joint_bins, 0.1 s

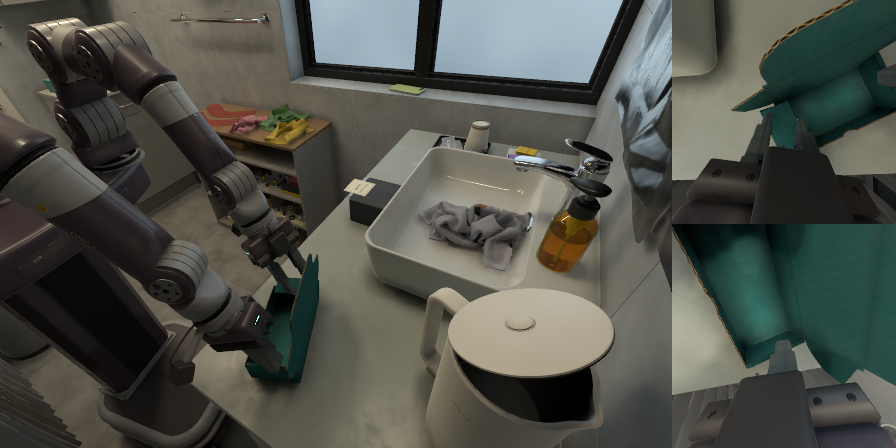R joints -10 63 -13 97 -12 10 -75, 604 -99 61, 40 4 -92, 91 11 40, 0. L joints -14 29 50 63 -3 12 -11, 576 63 71, 43 -10 -90, -44 -89 -12, 34. Torso joints 702. Base. Camera 816 -295 559, -28 71 -64, 95 31 -7

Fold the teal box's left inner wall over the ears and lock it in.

128 128 128 128 128 128 128 0 135 120 149 112 171 133 107 93 128 128 128 128
